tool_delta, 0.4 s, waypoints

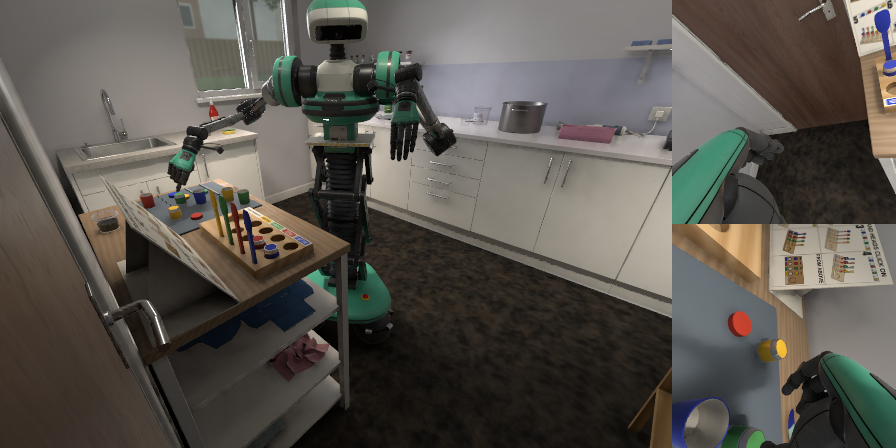R -626 396 1129, -44 90 -4, 10 1 -100, 35, tips 15 12 124, 15 81 125, 7 44 74, -9 40 66, -21 39 60. L 171 220 880, 0 100 0, 23 0 97, 96, tips 15 12 123, 21 -106 124, 4 -106 125, -13 -107 122, -28 -104 102. Base. Camera 1347, -1 46 89, 100 3 0

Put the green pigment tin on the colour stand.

R481478516503500506500t500500500i500500500m500500500r500500500l500500500 L500500500500500500500 B500500500
